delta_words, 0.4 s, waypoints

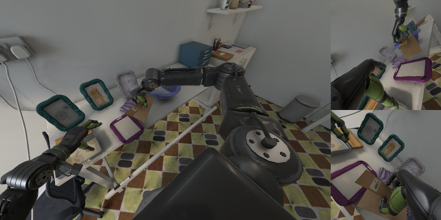R -147 441 447, 0 100 -2, -84 1 54, 20, tips 17 22 107, 17 69 108, 6 45 63, -10 43 56, -22 42 51. L -328 460 261, 7 87 50, -10 50 -86, 96, tips 15 12 123, 24 -106 124, 6 -106 125, -10 -40 66, -21 -39 60. Base. Camera 576, 0 73 68, 100 0 0

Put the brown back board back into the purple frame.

R left 28 down 2 near 35 tipnear 1 ccw 30 tipleft 1 close 15t500505498i501492497m500500500r500500500l501500501 L right 0t500500500i500500500m500501500r500500500l500500499 B500500500
